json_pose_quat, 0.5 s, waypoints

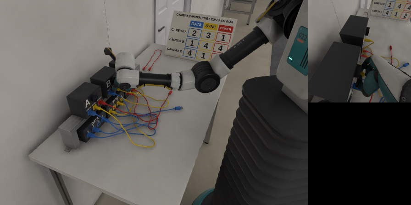R 597 -395 118, 54 -8 -84, -61 -72 -32, 0, tips 16 37 105, 19 59 107, 6 45 63, -10 43 56, -22 41 51. Base. Camera 581 479 722, -15 -77 -62, -98 18 1
{"arm": {"position": [0.597, -0.395, 0.118], "rotation": [0.069, -0.887, 0.366, -0.274], "gripper": 0.000, "thumb": [0.016, 0.037, 0.105], "index": [0.019, 0.059, 0.107], "middle": [0.006, 0.045, 0.063], "ring": [-0.010, 0.043, 0.056], "little": [-0.022, 0.041, 0.051]}, "base": [0.000, 0.000, 0.000]}

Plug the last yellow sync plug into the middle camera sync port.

{"arm": {"position": [0.598, -0.397, 0.118], "rotation": [0.069, -0.887, 0.364, -0.276], "thumb": [0.017, 0.039, 0.104], "index": [0.019, 0.056, 0.106], "middle": [0.006, 0.045, 0.062], "ring": [-0.010, 0.042, 0.056], "little": [-0.021, 0.041, 0.052]}}
